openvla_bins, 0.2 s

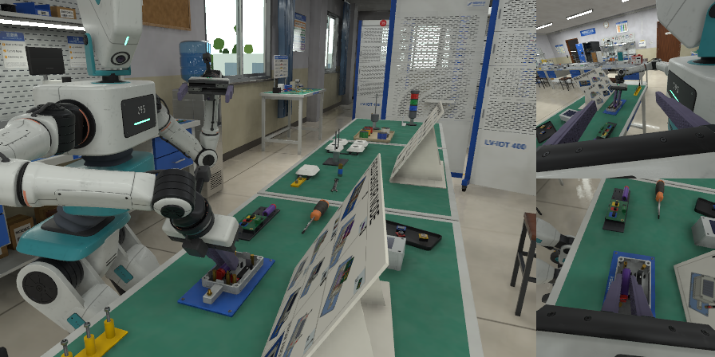R -83 170 800, 23 57 79, 93 11 -35, 17. L -191 -243 1161, 2 44 -90, -100 -3 -4, 128. Base. Camera 427, 1 -96 -29

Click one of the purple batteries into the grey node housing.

128 126 127 128 128 128 0 128 128 128 128 128 128 255 128 128 128
